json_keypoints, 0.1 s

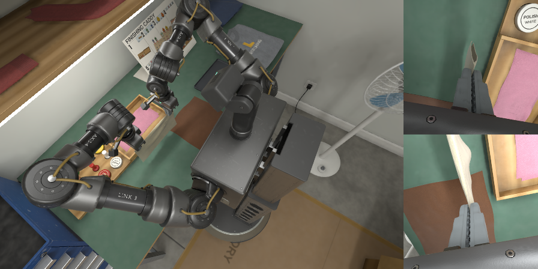R 407 -44 160, 0 0 -100, 99 -10 0, 2. L 427 161 160, 0 0 -100, 100 -10 0, 2. Base. Camera -6 322 958, 25 -38 -89, -87 -49 -4
{"right": {"points": [407.8, -43.6, 280.2, 396.5, -42.9, 160.2, 418.5, -45.2, 160.2]}, "left": {"points": [427.3, 160.8, 280.1, 438.0, 159.7, 160.1, 415.9, 161.9, 160.1]}, "base": [0.0, 0.0, 0.000]}

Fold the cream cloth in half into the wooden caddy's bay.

{"right": {"points": [420.1, -45.1, 272.8, 410.1, -44.6, 152.8, 430.0, -46.7, 152.8]}, "left": {"points": [438.7, 159.5, 272.6, 448.4, 158.7, 152.6, 428.5, 160.6, 152.7]}}
